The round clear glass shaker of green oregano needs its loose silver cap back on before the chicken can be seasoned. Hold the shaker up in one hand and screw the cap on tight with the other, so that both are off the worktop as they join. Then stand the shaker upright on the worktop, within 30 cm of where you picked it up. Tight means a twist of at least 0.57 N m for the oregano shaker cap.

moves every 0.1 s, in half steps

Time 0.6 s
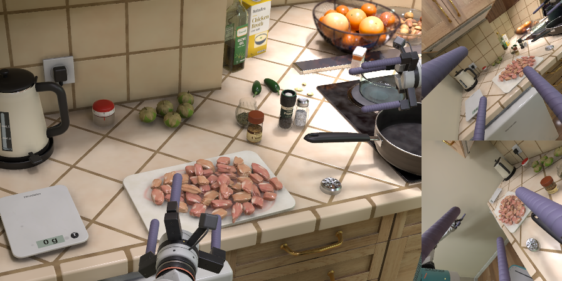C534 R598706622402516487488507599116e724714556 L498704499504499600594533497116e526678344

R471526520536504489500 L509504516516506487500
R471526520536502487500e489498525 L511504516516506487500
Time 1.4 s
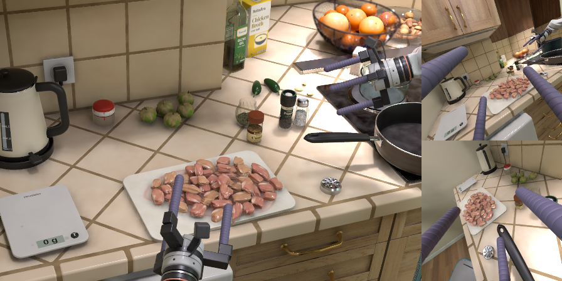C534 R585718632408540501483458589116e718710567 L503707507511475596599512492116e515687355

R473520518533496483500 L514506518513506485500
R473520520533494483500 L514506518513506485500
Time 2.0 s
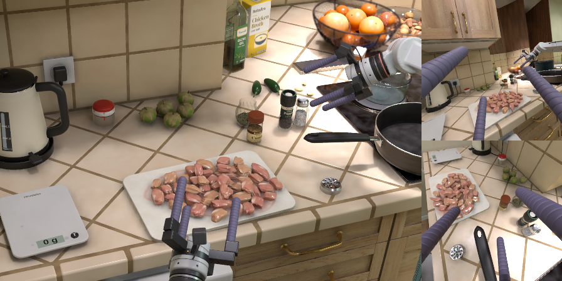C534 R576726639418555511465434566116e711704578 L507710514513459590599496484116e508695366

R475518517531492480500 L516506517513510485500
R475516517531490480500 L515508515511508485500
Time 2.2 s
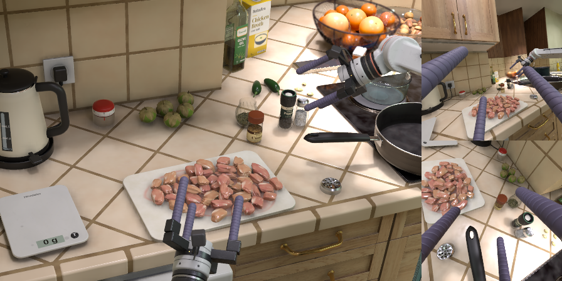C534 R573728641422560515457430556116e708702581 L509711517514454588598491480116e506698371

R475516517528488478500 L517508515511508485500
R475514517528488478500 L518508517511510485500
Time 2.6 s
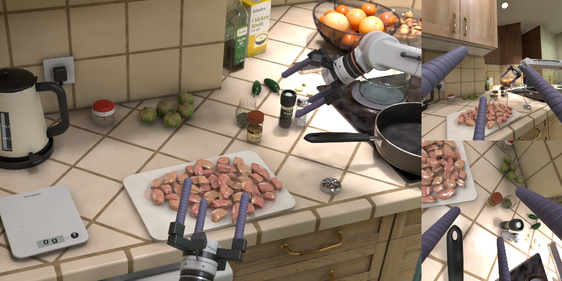C534 R567733646431569522440429536116e700699589 L513713521515445583594482471116e503705379

R477514517526486476500 L520508516511510485500
R476512515526486476500 L520508516511510485500
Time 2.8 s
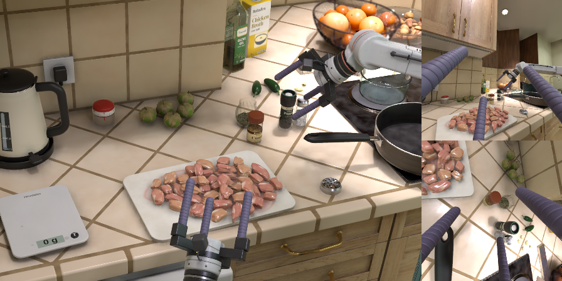C534 R564734648436573525431432525116e696698593 L515714523515441579592478467116e502709383

R475512515524486477500 L520508518511510485500
R476512515522484475500 L522508518509510486500
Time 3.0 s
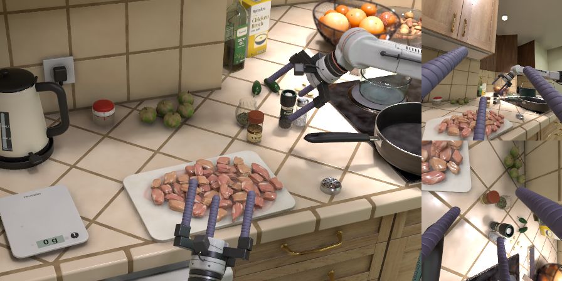C534 R562736649440575527426435518116e691697596 L516715525515438577589475463116e502713387

R477512517522484475500 L522508518509512484500
R477510517524484475500 L522510518511512484500
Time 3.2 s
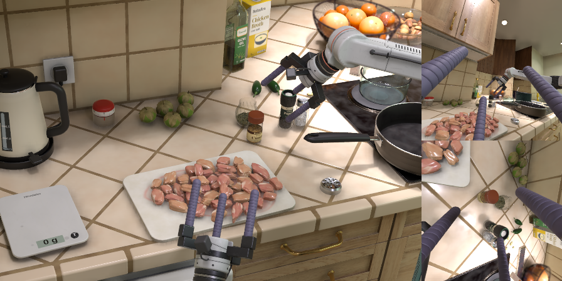C534 R558738652447579531418443505116e686696599 L519717528514434573585470457116e502717391

R476510515521484473500 L524510520509510486500
R476510515519482474500 L526510519509512486500
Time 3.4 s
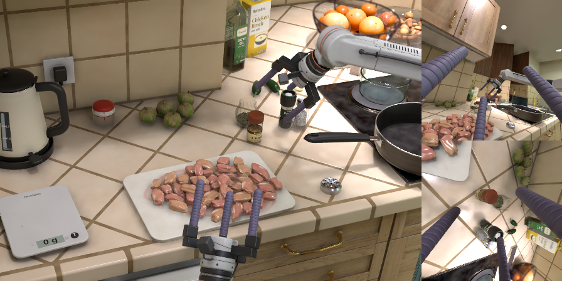C534 R555739654454582534412452495116e680696602 L522718531513430570581467452116e502721396

R476508515519482474500 L526510519509512486500
R476508515517482472500 L527510521509512486500
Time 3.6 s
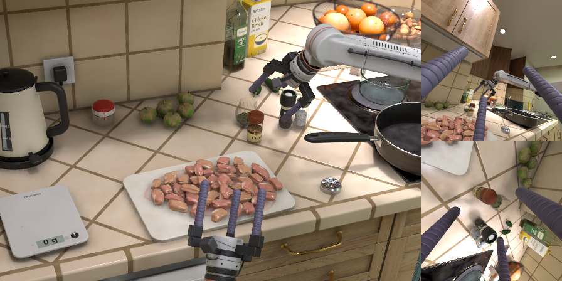C534 R553741656460584536408462485116e674696604 L525720533513427567577464447116e503725400

R476508515517482472500 L529510523509512484500
R476506515517482472500 L531512522509512484500
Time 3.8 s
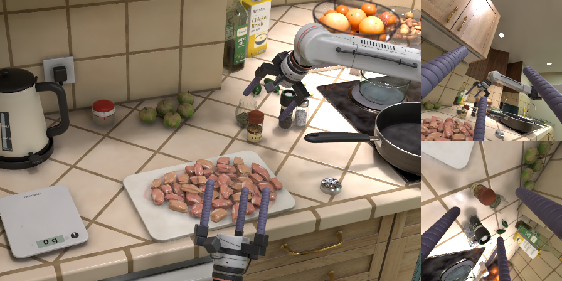C534 R550742658466586539406474477116e668695607 L528721536511424564572462442116e504730405

R478506515514482471500 L533512522507512486500
R478506515513480471500 L535512522507514486500e516530548
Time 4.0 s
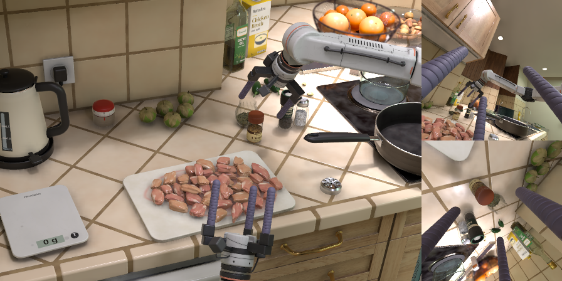C534 R547743661474587541406486469116e661695608 L532723539510421561567460437116e506734410

R478504513513480471500 L535512522507514486500e518530549
R478504513513480471500 L538514525507514486500e522536549
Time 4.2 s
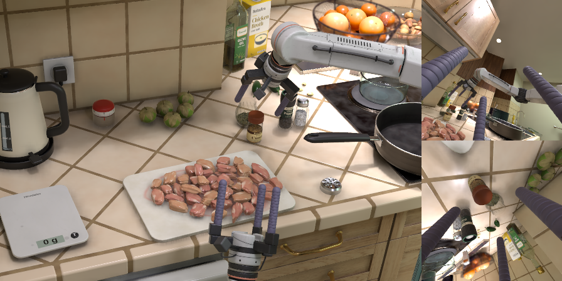C534 R545744662478588542407495463116e654694610 L535724541509420559562459434116e508737415

R476504515510480469500 L540514527507514486500e524538550
R478502513509482472500 L540512525505512487500e526534546
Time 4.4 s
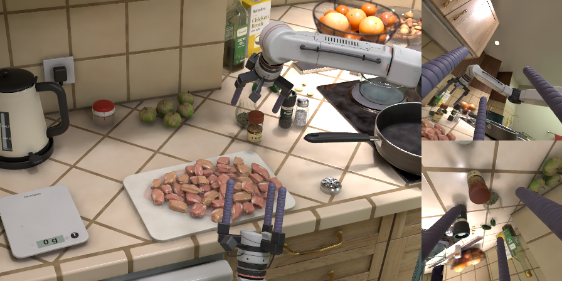C534 R542745664487589544412510454116e647694610 L540726546508417555555457428116e511741421

R482500510507484476500 L537512521505510487500e526530540
R489498506504488481500 L529508514504508491500
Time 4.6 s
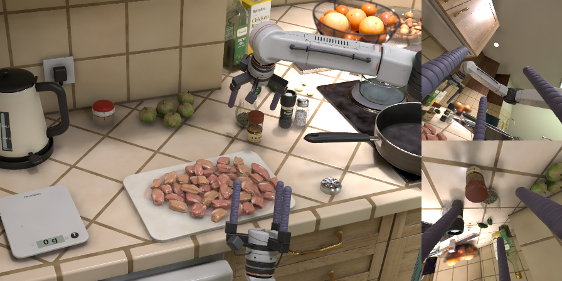C534 R540745666492589546416519449116e641693611 L544728548506416553550456425116e514745425

R493498504504492487500 L520506510501506496500
L511500504502504498500
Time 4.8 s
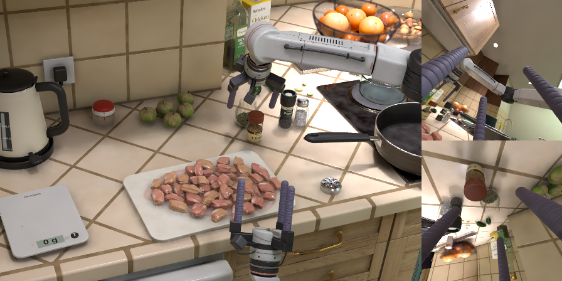C534 R539745666495589546418523447116e638693611 L545728549506415553548456424116e515746427

R500496498
R500496498500500500500 L504498497
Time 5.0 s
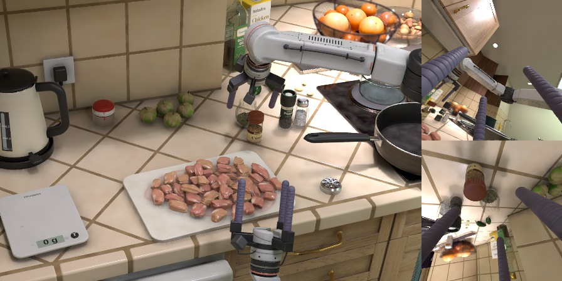C534 R539745666495588546418523447116e638693611 L545728549505415553547456424116e516747428

hold
hold
hold
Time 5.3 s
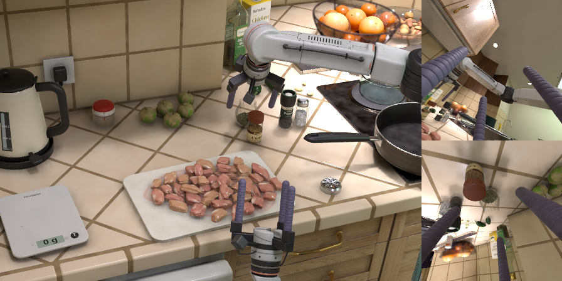C534 R539745666495589546418523447116e637693611 L546728549505415553547456424116e516747428

hold
R503496495
R503494493 L501496494
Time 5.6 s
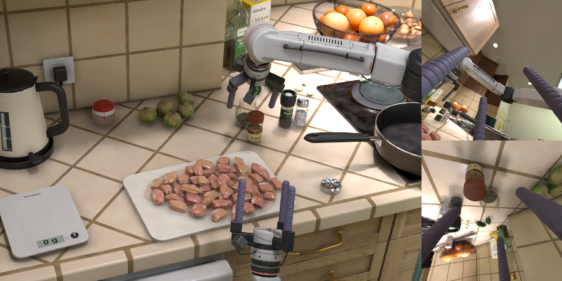C534 R539745666495589546418523447116e637693611 L546728549505415553547456424116e516747428

L503496493
hold
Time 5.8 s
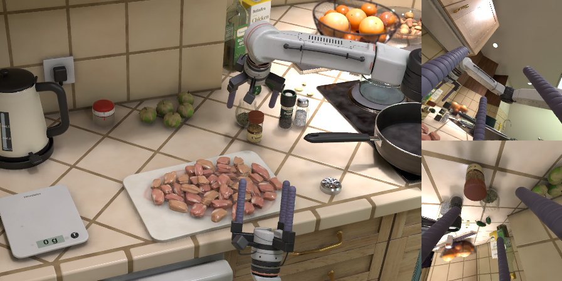C534 R539745666495589546418523447116e637693611 L546728549505415553547456424116e515746428

hold
R504508507502502500491
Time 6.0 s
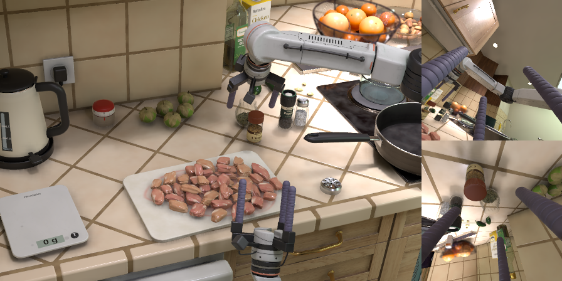C534 R539745666495589546418523447116e637693611 L546728549505415553547456424116e515746428

R504522522502504500482
R505538534500506500500
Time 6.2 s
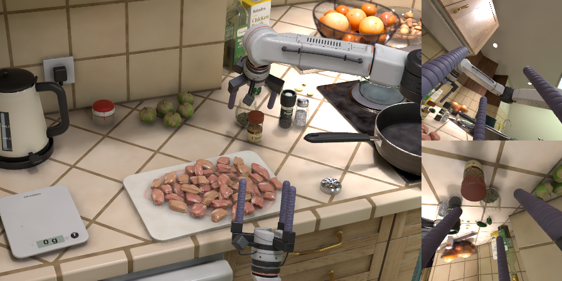C534 R539747669496588547418524449109e637693611 L546728549505415553547456424116e515746428

R504552538500508500500
R504560538
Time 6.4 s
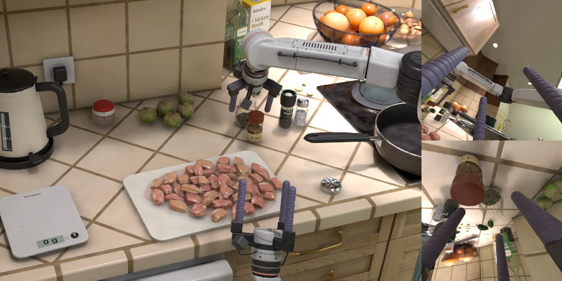C534 R540755674498588547416524452098e634695610 L546728549505415553547456424116e515746428

R501558535
R501550526e479524498 Le501500506
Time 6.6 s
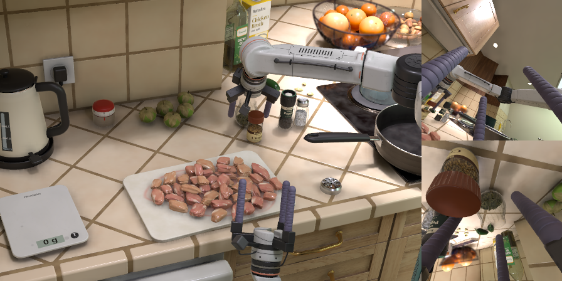C534 R540762679498588547416524452098e632696610 L546728549505415553547456424116e515746428

R502536520
R502524512
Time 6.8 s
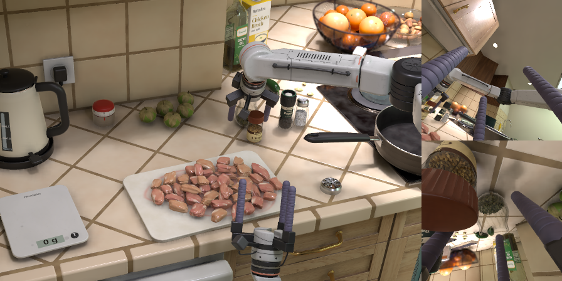C534 R540766681498588547416524452098e631699610 L546728549505415553547456424116e515746428

R501512504
R500504500
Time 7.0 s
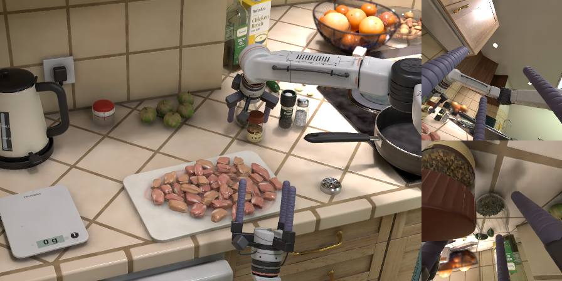C534 R540768681498588547416524452098e630699610 L546728549505415553547456424116e515746428

hold
hold
R502496498500500500460
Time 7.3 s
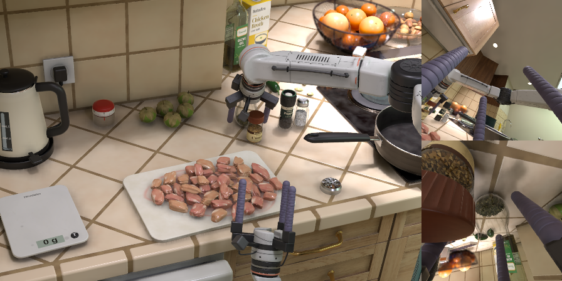C534 R540768681498588547416524451098e630699610 L546728549505415553547456424116e515746428

R502496498500500500460
R502496498500500500460
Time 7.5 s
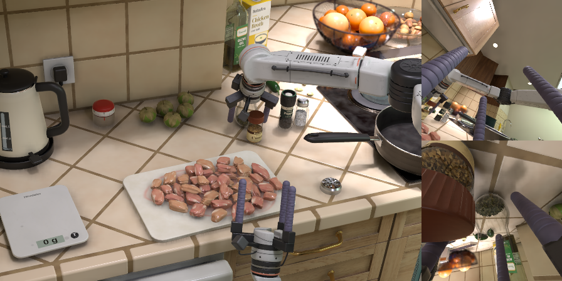C534 R540768681498588547416524451086e630699610 L546728549505415553547456424116e515746428

R501496496500500500460
R501496496500500500460
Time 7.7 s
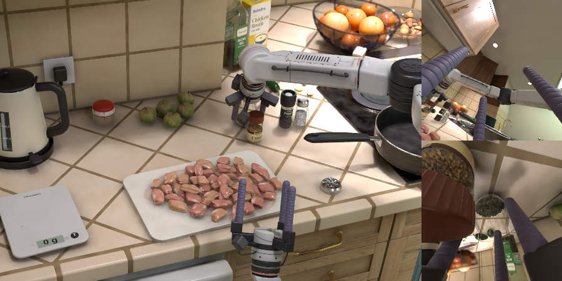C534 R539768681498588547416524451070e630699610 L546728549505415553547456424116e515746428

R502496498500500500490
R502496498500500500490
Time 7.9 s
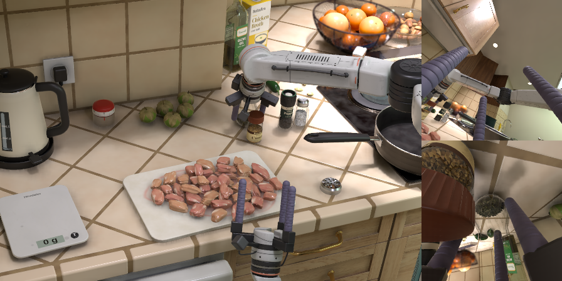C534 R540768682498588547416524451070e630699610 L546728549505415553547456424116e515746428

R501496496500502500490
hold
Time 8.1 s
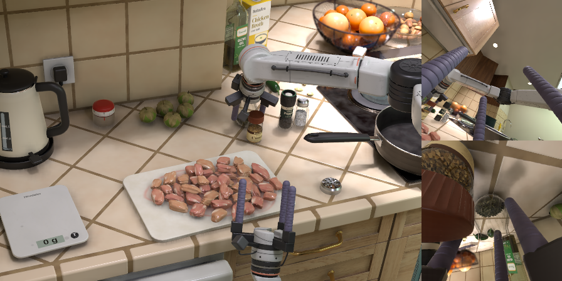C534 R540768681498588547416523452070e630699610 L546728549505415553547456424116e515746428

hold
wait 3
R502472498
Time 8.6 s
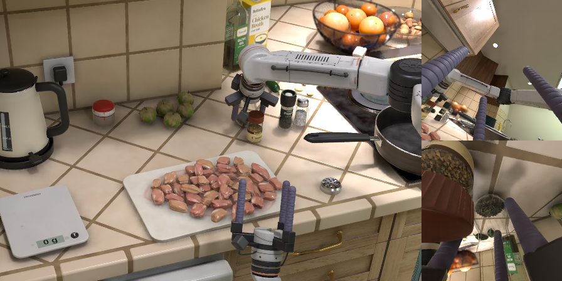C534 R539768681498589547415524452070e630699610 L546728549505415553547456424116e515746428

R502446498
R501416496
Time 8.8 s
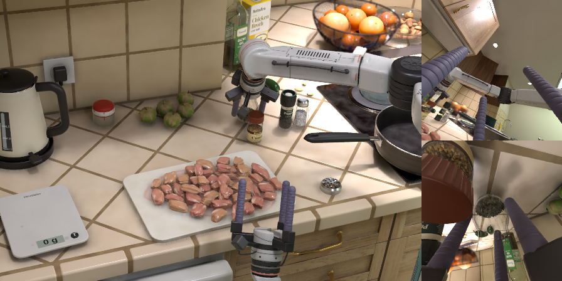C534 R539763682498589546415523452070e630697610 L546728549505415553547456424116e515746428

R502398487500498500500e502478500 L501496496500500500497
R502406459496496501500e512480500
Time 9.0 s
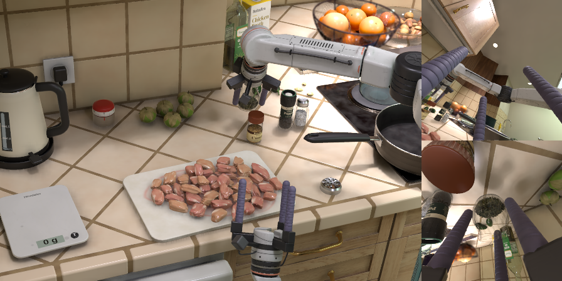C534 R539755681498589547416523452070e632695610 L546728549505415553547456424116e515746428

R504430428492494502500e521484502 L501498496500500500495
R505450405488492502500e527492503
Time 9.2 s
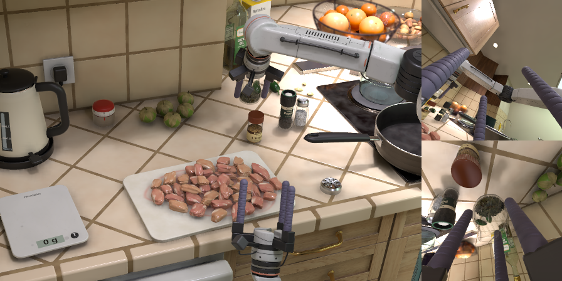C534 R540744673496590544417521449070e635693610 L546728549505415553547456424111e515746427

R505466393486492501500 L502498498
R506476389484490501500
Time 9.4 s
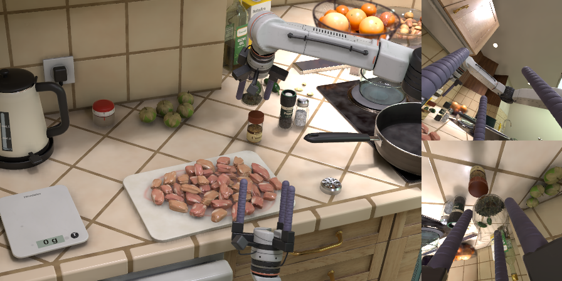C534 R540741665494591541418518446070e639692611 L546728549505415553547456424111e515746428

R504476387484490503500
R503474385484490503500
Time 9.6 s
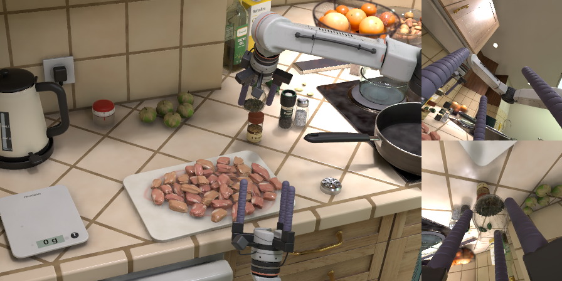C534 R541738650490593534421514441070e643691611 L546728549505415553547456424111e515746428

R505474385484490501500 L501496496500500500497
R506476387484490503500e512500500
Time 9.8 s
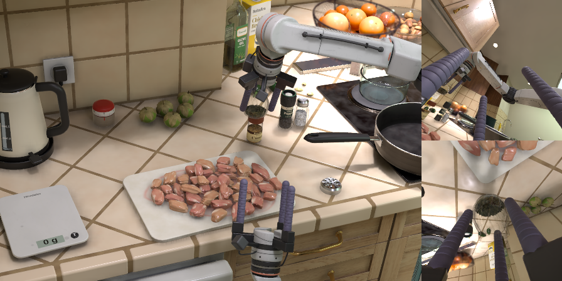C534 R541735638488595529423510437070e646689610 L546728549505415553547456424111e515746428

R505476385484490503500 L502498498500500500496
R507476384484490503500
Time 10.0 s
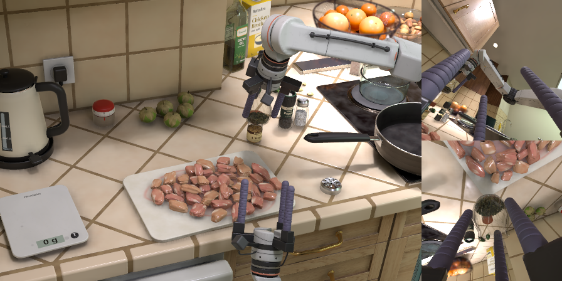C534 R542732625486596523425505434070e648690610 L546728549505415553547456424107e515746428

R506474387484490503500
R508474386484490503500
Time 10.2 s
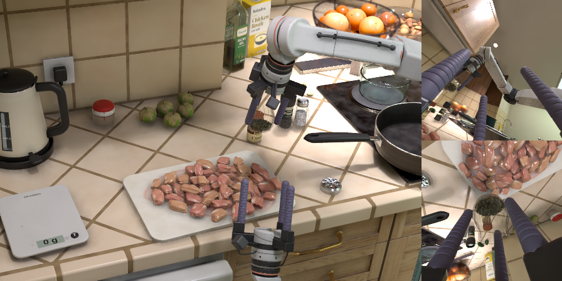C534 R542730613483597518428500431070e649688610 L546728549505415553547456424107e515746428

R507474384484490503500
R507474384483488506500e494498499
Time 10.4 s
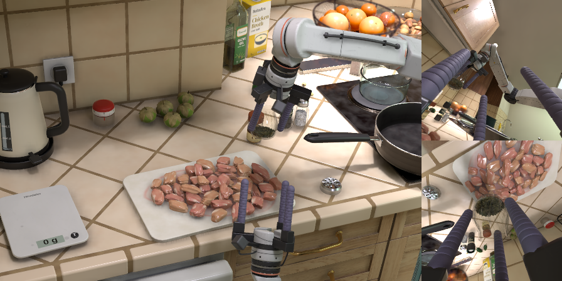C534 R543727601481598512431495428070e649687610 L546728549505415553547456424107e515746428

R507474384483488506500 L502498498500500500496
R507474384485490505500
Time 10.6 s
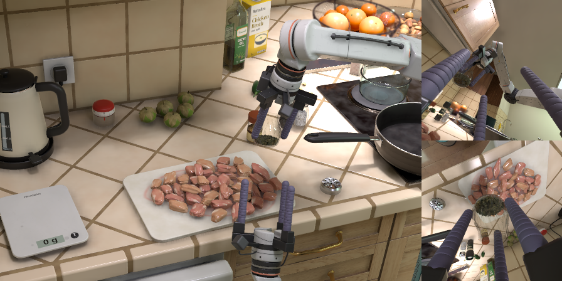C534 R544724589479598505434489425070e649687610 L546728549505415553547455424107e515746428

R507472384485490505500 L499498496500500500495
R509476384485488505500
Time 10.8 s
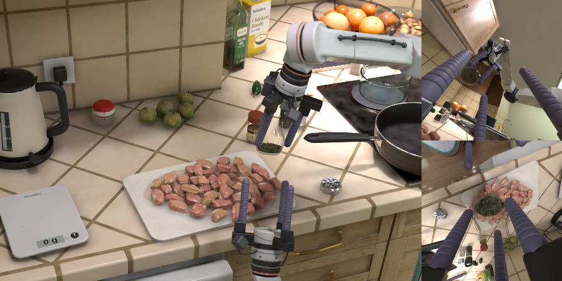C534 R544721577476597499438484424070e648685610 L546728549505415553547455424102e515746428

R508482386485488507500
R505510395489492504500e478504502
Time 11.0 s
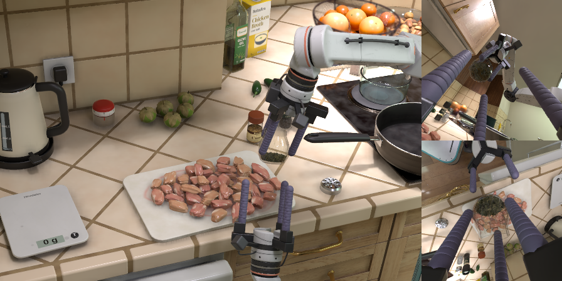C534 R545719564474596494442479422070e647684610 L546728549505415553547455424102e515746427

R502540408492494502500
R498554431494496501500
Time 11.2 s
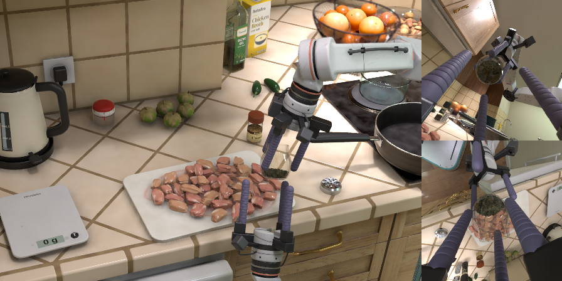C534 R545724554474596491443477421070e644685610 L546728549505415553547455424102e515746428

R497550454
R498538470
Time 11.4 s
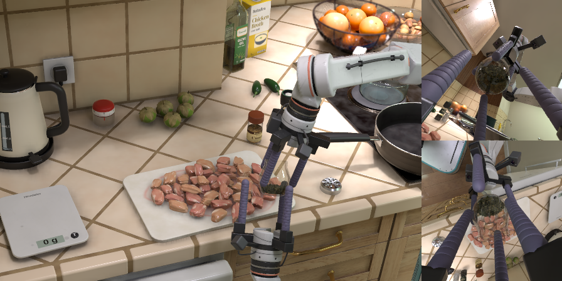C534 R545730549474596489444476421070e642686610 L545728549505415553547455424102e515746428

R500522482
R502508489
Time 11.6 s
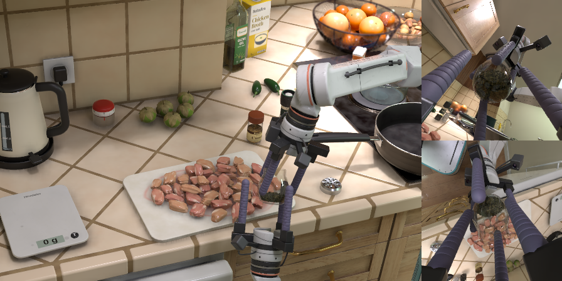C534 R545733548473596489444475421070e641687610 L546728549505415553547455424102e515746428

hold
hold
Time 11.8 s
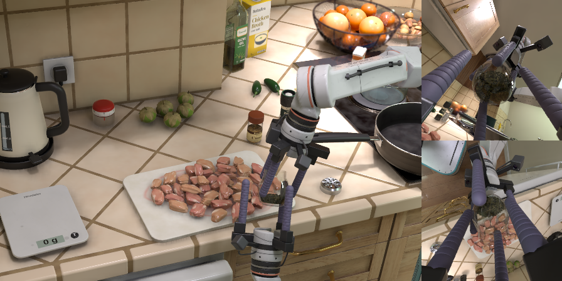C534 R545733547473596489444475421070e641687610 L546728549505415553547455424102e515746428

L502498498
hold
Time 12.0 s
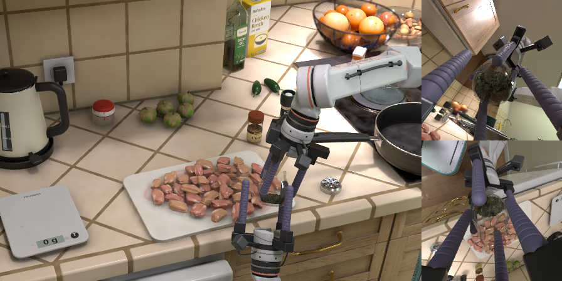C534 R545733547473596489444475421070e641687610 L546728549505415553547455424102e515746428

hold
L501498496500500500460
L501498496500500500460
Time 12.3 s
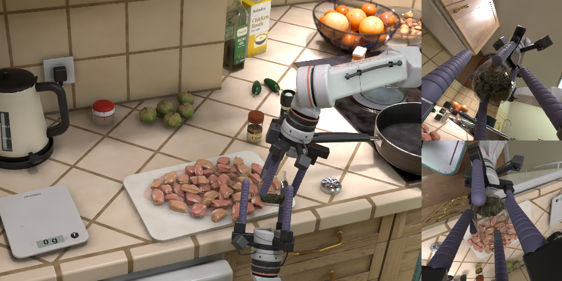C534 R545733547473596489444475421070e641687610 L546728549505415553547455424102e515746428

L502498498500500500460
L502498498502500502460
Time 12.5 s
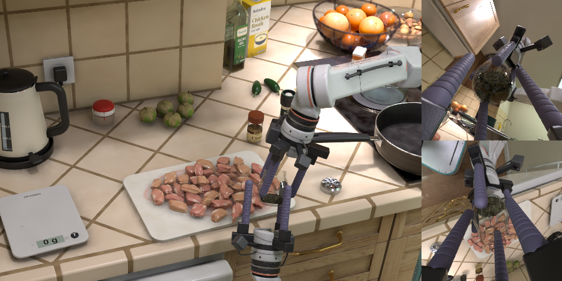C534 R545733547473596489444475421070e641687610 L546728549505416553547455424074e515746427

L502498498502500502460
L502498498500500500490
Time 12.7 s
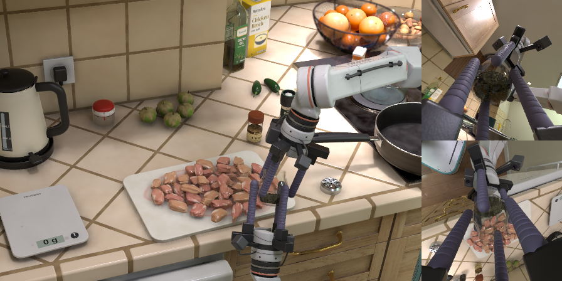C534 R545733548473596489444475421070e641687610 L546728549506415552547456424066e515746428

R503498495500502500520 L502498498500500500490
L500498498500498500490
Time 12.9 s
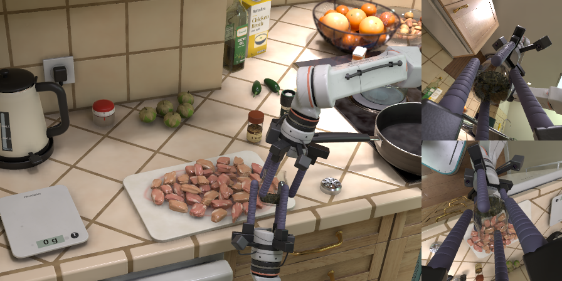C534 R545733548473596489444475421070e641687610 L546728549506415552547456423066e515746428

hold
L502496498500500500500
